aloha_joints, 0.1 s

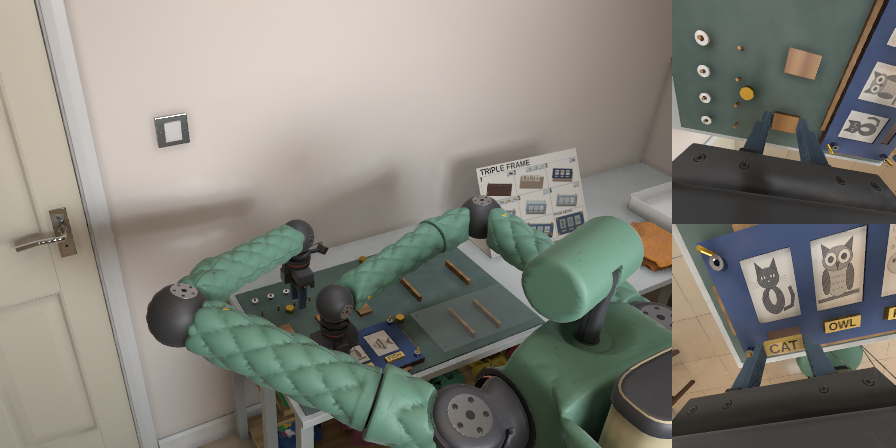R joints 91 4 -95 109 -92 85 -75, 531 248 69, 0 0 -100, -1 -100 0, 51. L joints 108 46 -114 105 99 -76 -35, 775 229 104, 0 0 -100, -100 1 0, 36. Torso joints 506. Base. Camera -443 774 1188, 75 -40 -53, -47 -88 1
[1.883, 0.795, -1.995, 1.829, 1.725, -1.324, -0.612, 0.33, 1.584, 0.074, -1.662, 1.902, -1.597, 1.482, -1.305, 0.47, 0.506, 0.000, 0.000, 0.000]

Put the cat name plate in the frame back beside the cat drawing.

[1.895, 0.795, -1.992, 1.828, 1.736, -1.335, -0.614, 0.33, 1.572, 0.087, -1.643, 1.897, -1.569, 1.472, -1.326, 0.41, 0.496, 0.000, 0.000, 0.000]
